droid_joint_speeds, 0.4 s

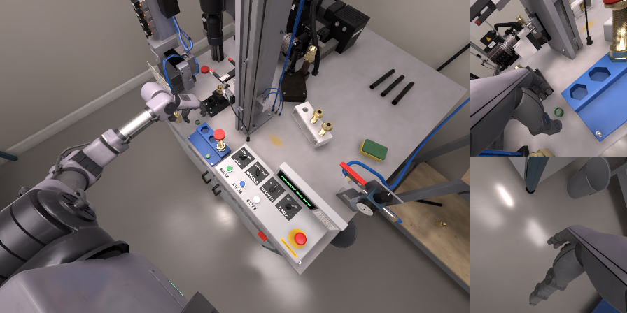R joints -29 11 63 0 -40 0, 7 -413 589, -67 -19 -71, 73 -5 -68, 96, tips 15 -12 123, 26 106 124, 5 106 125, -16 106 122, -40 102 103. L joints -4 46 97 56 -55 -16, 461 479 905, -1 -1 -100, -95 31 1, 56, tips 15 -12 124, 24 -84 126, 5 -81 126, -11 -40 66, -27 -37 59. Torso joints 547. Base. Head 40 68. Camera 204 36 1635, 29 24 -93, 64 -77 0

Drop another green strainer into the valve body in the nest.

[0.00, 0.00, 0.00, 0.00, 0.00, 0.00, 0.00, 0.000, 0.000, 0.000, 0.000, 0.000, 0.000, 0.000, 0.000, 0.000, 0.000, 0.000, 0.000, 0.000, 0.000, 0.000, 0.07, -0.08, -0.12, 0.03, -0.01, -0.20, 0.59, 0.000, -0.004, 0.000, -0.002, 0.017, 0.000, 0.000, 0.012, 0.000, 0.000, 0.000, 0.000, 0.000, 0.000, 0.000, 0.000, 0.000, 0.000, 0.000, 0.00, 0.00]
